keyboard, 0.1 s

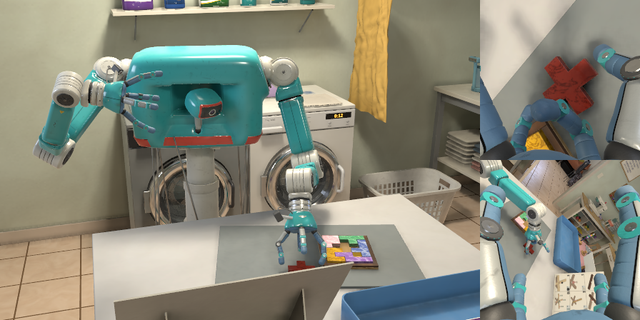R -221 323 1334, 98 19 11, 12 -8 -99, 126, tips 0 -73 123, 72 0 123, 0 72 123, -72 0 123. L 152 724 1230, -1 81 -58, -100 1 4, 88, tips 0 51 123, 97 0 107, 0 -51 124, 17 0 79. Camera 765, 0 34 94, 100 1 0

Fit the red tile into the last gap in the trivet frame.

L> f5
